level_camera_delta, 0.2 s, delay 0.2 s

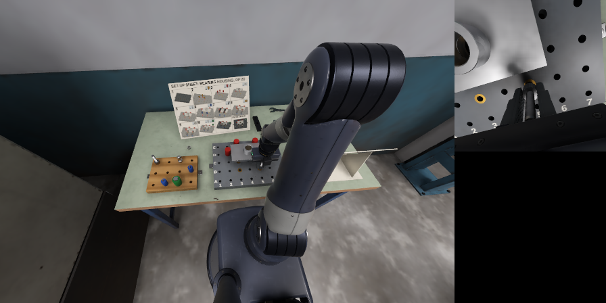R 162 632 361, 0 100 0, 100 0 8, 23. Base. Head -5 55. Camera 695, 0 82 57, 100 0 0

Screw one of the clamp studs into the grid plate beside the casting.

R499502501500500500477 B500500500
